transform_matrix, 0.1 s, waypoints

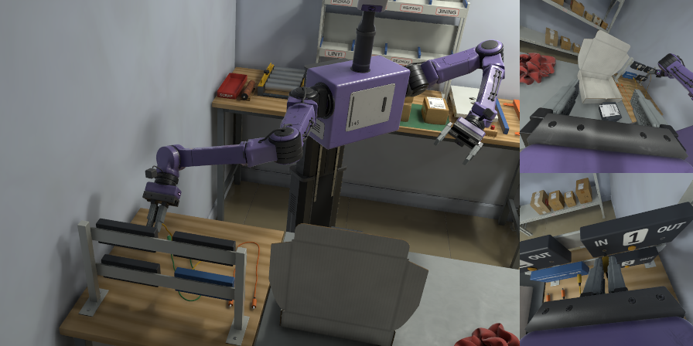R 217 -840 247, 54 -53 -65, -70 -71 0, 12. L 461 53 397, 31 -92 -25, -87 -38 32, 94. Base. Camera 1415 -1247 1222, -72 45 -53, 51 86 4
right matrix: 0.464 -0.700 0.542 0.217 -0.461 -0.714 -0.528 -0.840 0.757 -0.005 -0.654 0.247; gripper: 0.012
left matrix: 0.385 -0.868 0.312 0.461 -0.119 -0.382 -0.917 0.053 0.915 0.316 -0.250 0.397; gripper: 0.094
base: 0.000 0.000 0.000

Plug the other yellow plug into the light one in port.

right matrix: 0.463 -0.702 0.541 0.225 -0.461 -0.712 -0.530 -0.847 0.757 -0.005 -0.653 0.247; gripper: 0.000
left matrix: 0.385 -0.869 0.312 0.461 -0.119 -0.382 -0.917 0.053 0.915 0.316 -0.250 0.397
